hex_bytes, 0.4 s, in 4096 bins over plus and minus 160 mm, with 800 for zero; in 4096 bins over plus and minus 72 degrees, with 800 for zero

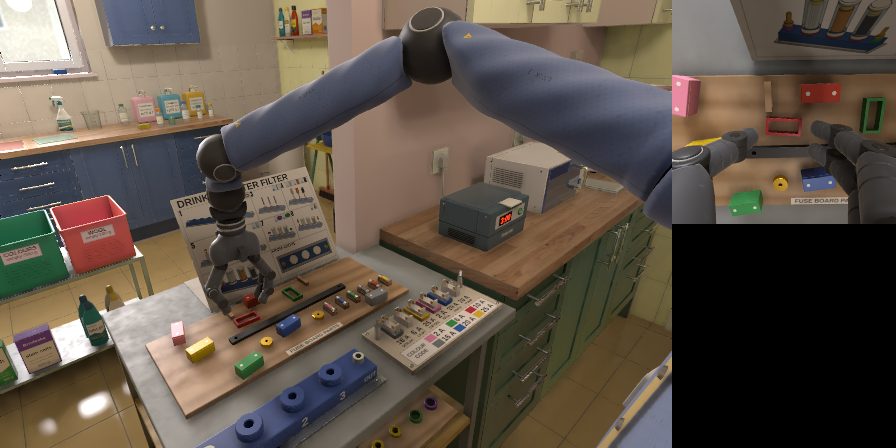R -236 536 780, 1 100 0, 82 0 58, 62, tips 0 -43 176, 15 41 178, -15 41 178. Base. Camera 596, -1 41 91, 100 4 0

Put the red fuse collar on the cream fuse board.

7FD7F4867800800800983800800800800800800800800800800800800
